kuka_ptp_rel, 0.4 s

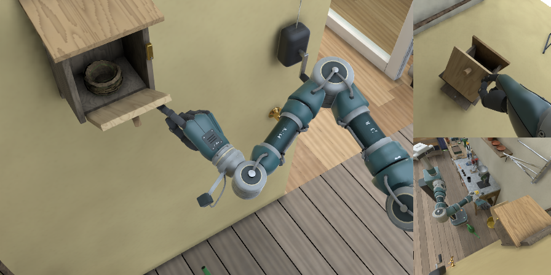R joints 36 104 -40 122 -4 -101 91, 397 -613 1401, 15 -90 -41, 18 -39 90, 0, tips 33 78 95, 28 108 122, 5 40 64, -10 38 58, -22 37 54. Torso joints 873. Camera 723 51 2320, -32 -51 -80, -85 53 0

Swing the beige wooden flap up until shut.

PTP_REL {A1 1.51, A2 -0.66, A3 3.24, A4 -11.13, A5 -0.35, A6 7.48, A7 -2.47}
SET_index({index_x 1.7, index_y 1.5, index_z 0.1})
